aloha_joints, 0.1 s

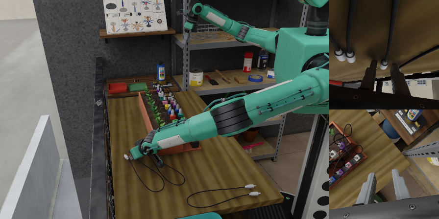R joints 79 70 -52 97 76 -105 32, 589 -524 1204, 29 -11 -95, -21 -98 5, 30. L joints 83 31 -121 68 122 -12 151, 788 171 838, 51 -48 -71, 69 72 1, 25. Torso joints 685. Base. Camera 535 1141 1569, 10 -89 -45, -99 -10 -2
[1.456, 0.536, -2.117, 1.192, 2.128, -0.212, 2.640, 0.23, 1.384, 1.226, -0.904, 1.689, 1.332, -1.832, 0.554, 0.27, 0.685, 0.000, 0.000, 0.000]

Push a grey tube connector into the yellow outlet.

[1.453, 0.539, -2.110, 1.192, 2.130, -0.213, 2.635, 0.23, 1.384, 1.226, -0.904, 1.689, 1.331, -1.832, 0.554, 0.27, 0.685, 0.000, 0.000, 0.000]
